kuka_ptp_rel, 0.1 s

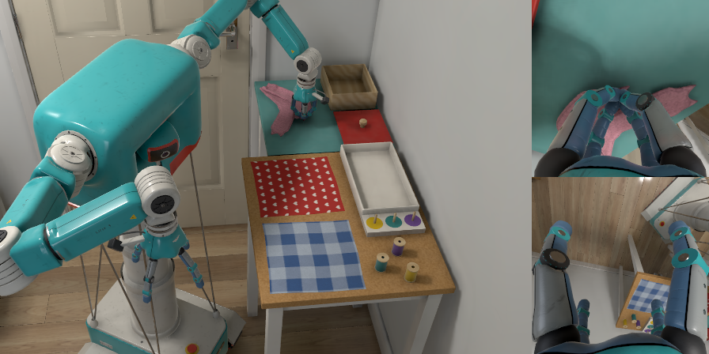R joints 68 89 -38 115 110 -108 -43, 364 -385 330, 0 0 -100, 0 100 0, 126, tips 0 -73 123, 72 0 123, 0 72 123, -72 0 123. L joints 36 106 -74 106 -83 49 -58, 285 587 40, 0 1 -100, 40 -92 -1, 0, tips 0 3 123, 6 0 123, 0 -9 122, -7 0 118. Torso joints 453. Base. Camera 838 -1020 1282, -29 68 -67, 91 41 3

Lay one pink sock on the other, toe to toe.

R: PTP_REL {A1 -0.08, A2 0.12, A3 0.03, A4 0.04, A5 0.03, A6 0.07, A7 -0.08}
L: PTP_REL {A1 0.09, A2 2.79, A3 0.41, A4 2.25, A5 1.50, A6 0.31, A7 -3.77}
